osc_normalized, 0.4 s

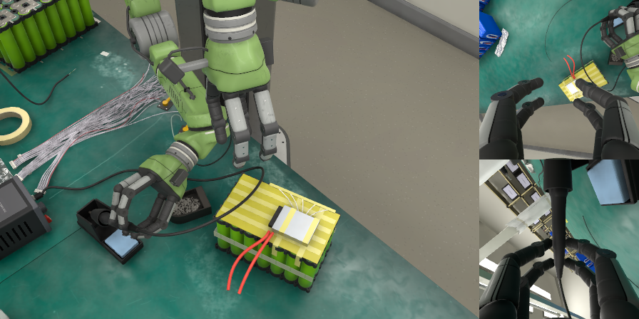R 646 -139 129, 83 -52 -17, 19 56 -81, 18, tips 18 -16 145, 18 17 145, -18 15 145, -18 -15 145. L 664 66 386, 30 10 -95, -87 -38 -32, 49, tips 19 33 147, 18 -33 146, -18 -33 146, -18 32 146. Camera 1083 75 879, -62 -2 -78, -3 100 0

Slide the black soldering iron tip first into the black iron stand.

[0.002, -0.003, -0.002, 0.000, 0.000, 0.000, 0.50, 0.000, -0.038, 0.011, 0.000, 0.036, 0.011, 0.000, 0.056, 0.012, 0.000, -0.064, 0.012, 0.000, -0.002, 0.000, 0.000, 0.000, 0.000, 0.22, 0.000, 0.000, 0.000, 0.000, 0.000, 0.000, 0.000, 0.000, 0.000, 0.000, 0.000, 0.000]
